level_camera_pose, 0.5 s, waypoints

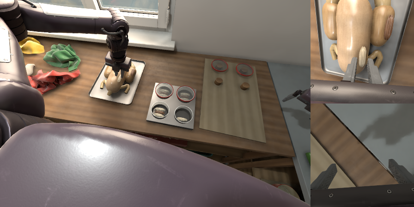R 647 539 260, 21 96 19, 67 0 -75, 110. L -192 554 466, -20 98 5, 95 21 -21, 21. Base. Camera 661, 0 89 47, 100 0 0
R662635315521596519567500425110 L452638367480598505595521479021 B500500500

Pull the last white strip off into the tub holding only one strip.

R662635315520596519567500425110 L451645367480598505596521479021
